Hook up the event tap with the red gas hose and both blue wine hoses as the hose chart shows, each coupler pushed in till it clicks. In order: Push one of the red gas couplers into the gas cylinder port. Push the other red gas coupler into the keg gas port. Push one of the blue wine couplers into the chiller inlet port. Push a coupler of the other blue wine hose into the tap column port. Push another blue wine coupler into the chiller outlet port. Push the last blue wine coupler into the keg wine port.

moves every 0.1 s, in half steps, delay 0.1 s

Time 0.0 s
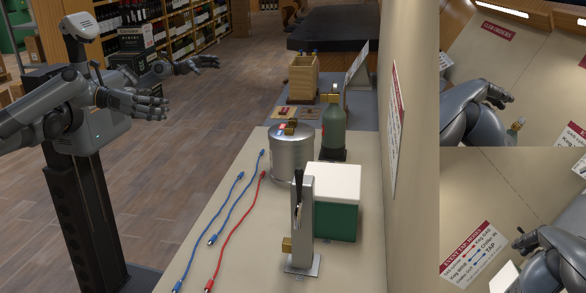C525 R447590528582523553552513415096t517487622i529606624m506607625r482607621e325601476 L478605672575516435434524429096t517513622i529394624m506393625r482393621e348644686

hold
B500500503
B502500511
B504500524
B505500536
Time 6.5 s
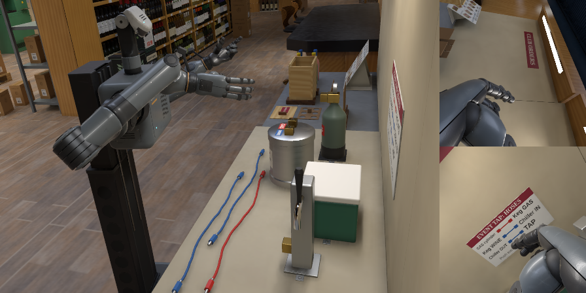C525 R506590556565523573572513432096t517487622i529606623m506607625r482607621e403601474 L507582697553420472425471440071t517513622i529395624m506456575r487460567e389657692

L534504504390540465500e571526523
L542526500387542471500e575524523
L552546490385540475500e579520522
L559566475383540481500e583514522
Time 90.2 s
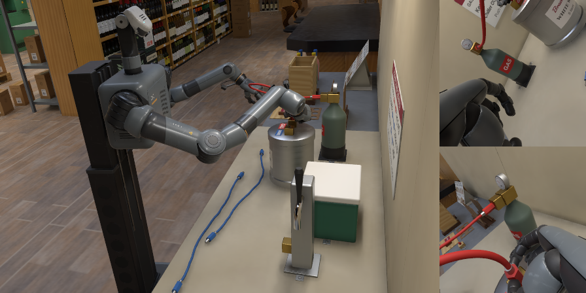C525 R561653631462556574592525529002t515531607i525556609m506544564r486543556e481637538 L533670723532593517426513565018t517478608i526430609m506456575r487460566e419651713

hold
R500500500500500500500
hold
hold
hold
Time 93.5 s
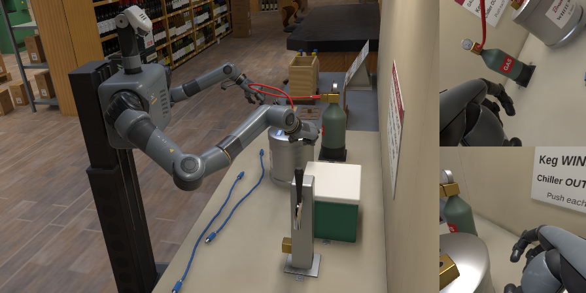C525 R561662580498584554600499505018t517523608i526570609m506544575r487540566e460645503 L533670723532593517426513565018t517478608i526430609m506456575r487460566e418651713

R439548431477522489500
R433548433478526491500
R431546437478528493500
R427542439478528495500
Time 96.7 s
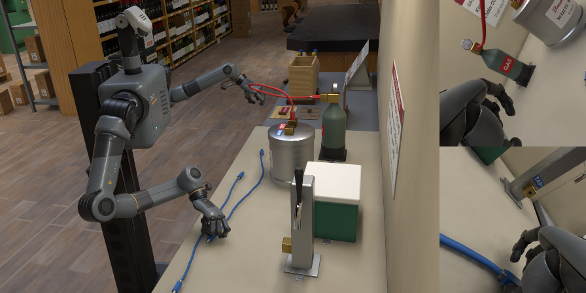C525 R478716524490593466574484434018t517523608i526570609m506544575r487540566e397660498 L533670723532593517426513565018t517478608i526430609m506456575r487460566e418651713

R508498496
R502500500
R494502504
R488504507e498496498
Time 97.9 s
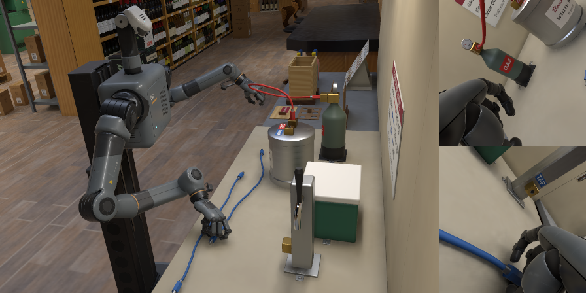C525 R478718524489594467574485434018t515522608i526570609m506544575r487540566e397660498 L533670723532593517426513565018t517478608i526430609m506456575r487460566e418651713

R498504498
Ri500495500
R498504496i500495500
Rt501503500i499495500
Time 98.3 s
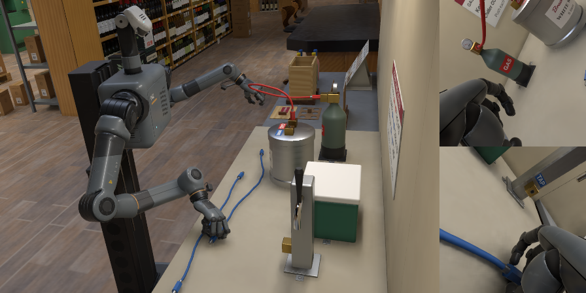C525 R477718524489594467574485434012t516525608i526564609m506544575r487540566e397660498 L533670723532593517426513565018t517478608i526430609m506456575r487460566e418651713

Rt501503500i500495500
Rt500503500i499495500
Rt500499500i500499499
R500502500t501506497i499493495m500500499r500500499
R500504500t502514494i499486491m500500497r500500497
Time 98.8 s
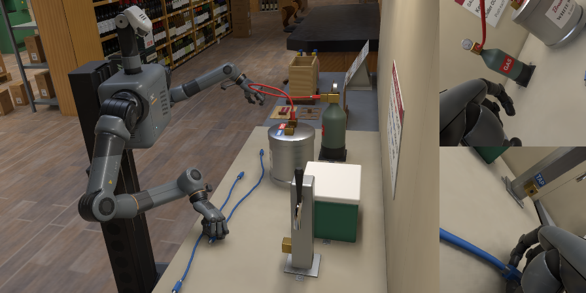C525 R477718524490594466574484434007t517528608i525560610m506544575r487540566e397660498 L533670723532593517426513565018t517478608i526430609m506456575r487460566e418651713

Rt503520491i499482488
Ri499483490m500500497r500500497
Rt504519492i499481489m500500497r500500497
R500502500m500500497
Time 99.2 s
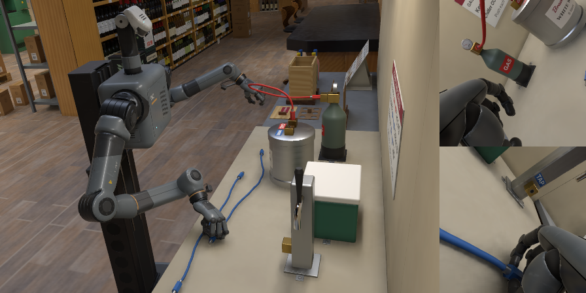C525 R477718524490593466574484434004t516531606i525559608m506544572r487540563e397660498 L533670723532593517426513565018t517478608i526430609m506456575r487460566e418651713

Ri499481487m500500497r500500497
R500504500m500500497r500500497
hold
Rm500500497r500501498
hold
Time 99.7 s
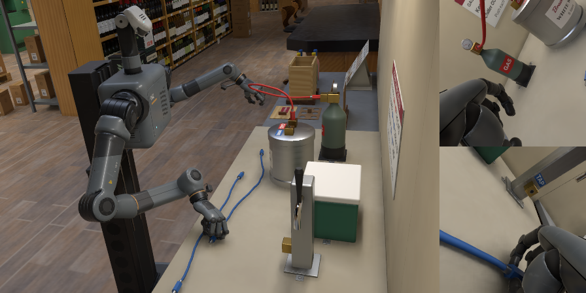C525 R477718524490594466573484434003t515532605i525558609m506544566r487541558e397660498 L533670723532593517426513565018t517478608i526430609m506456575r487460566e418651713

hold
Rm500499505r500501499
Rm500500507
Rm500500507
Rm500499506
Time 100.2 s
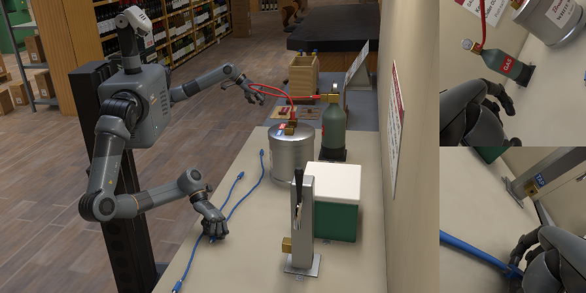C525 R477718524490594466573484434003t515532605i525558609m506544572r487542557e397660498 L533670723532593517426513565018t517478608i526430609m506456575r487460566e418651713

hold
Rm500498504
Rm500498504
hold
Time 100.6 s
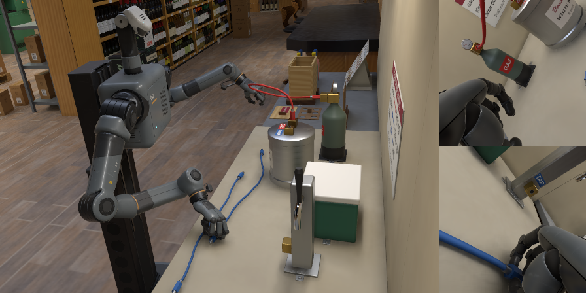C525 R477718524490594466573484434002t515532605i525558609m506541577r487542557e397660498 L533670723532593517426513565018t517478608i526430609m506456575r487460566e418651713

hold
R516490507500496502500
R535478518500490502500
R553472528498480502500
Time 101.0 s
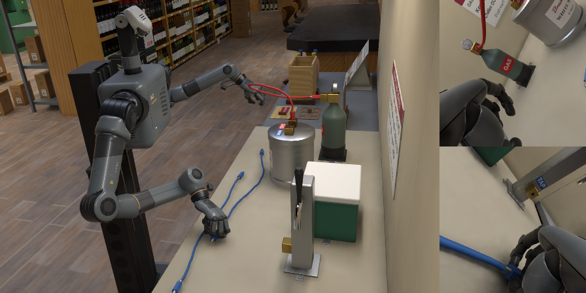C525 R481716526491593466576484437001t515532606i525558609m506540579r487542557e400661498 L533670723532593517426513565018t517478608i526430609m506456575r487460566e418651713

R564472535498470504500
R562474535498466506500
R555478531498464504500e545492486
R551480530500464504500
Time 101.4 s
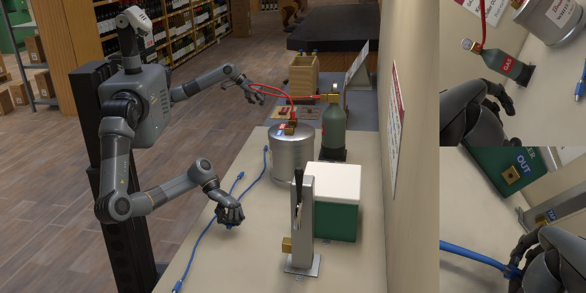C525 R494710533496593462590486458001t515532606i525558609m506540579r487542557e411662497 L533670723532593517426513565018t517478608i526430609m506456575r487460566e418651713

R549480528500464504500
R545480528500464504500
R543480528500464504500
R543480528500464504500
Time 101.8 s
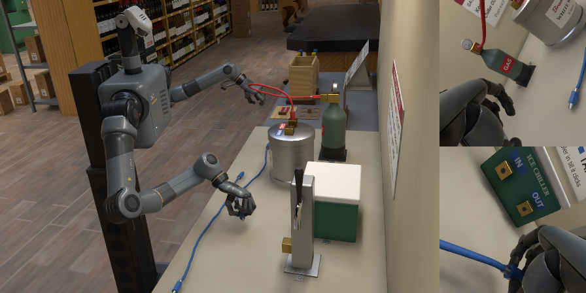C525 R505706540503592462598490484001t515532606i525558609m506540579r487542557e418659495 L533670723532593517426513565018t517478608i526430609m506456575r487460566e418651713

R541480526500464504500
R539478526500464504500e531476481
R539478526502464502500
R539478524502464502500
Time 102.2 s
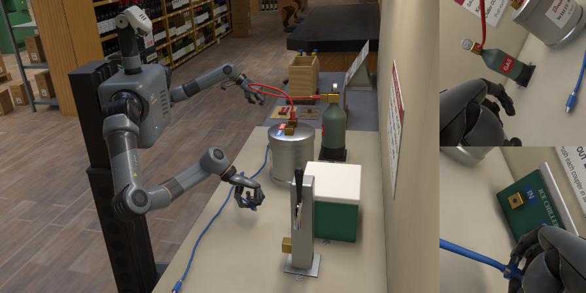C525 R513702545510592463599492508001t515532606i525558609m506540579r487542557e424656493 L533670723532593517426513565018t517478608i526430609m506456575r487460566e418651713

R537476524502464502500
R537476526500464504500
R537476528500464504500
R537474526502464502500
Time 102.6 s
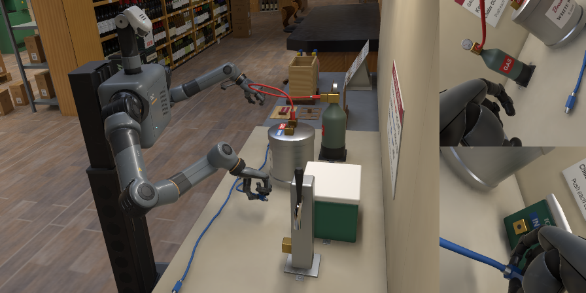C525 R523697552518593468592495538001t515532606i525558609m506540579r487542557e433650490 L533670723532593517426513565018t517478608i526430609m506456575r487460566e418651713

R537472526502464502500
R537470528502466502500
R537468530500464502500
R540466532500464502500
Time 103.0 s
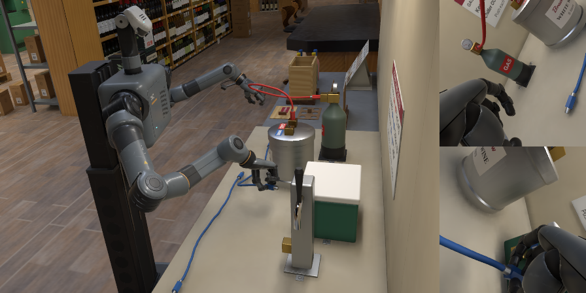C525 R530691558524593473581496559001t515532606i525558609m506540579r487542557e439645489 L533670723532593517426513565018t517478608i526430609m506456575r487460566e418651713

R540462534502466502500
R536462532502468502500e546460502
R529464529502474500500e542462504
R523472523500480500500e532474507
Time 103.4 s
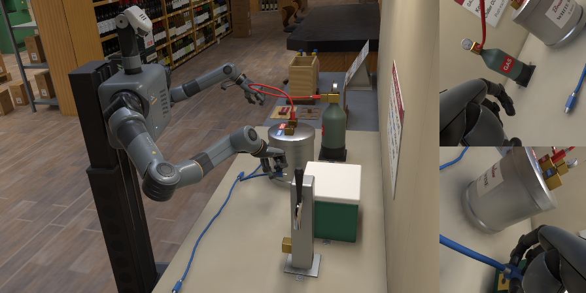C525 R539683565529594480564496577001t515532606i525558609m506540579r487542557e449637489 L533670723532593517425513565018t517478608i526430609m506456575r487460566e418651713

R517478519500486500500
R510488510502492500500
hold
R500500500
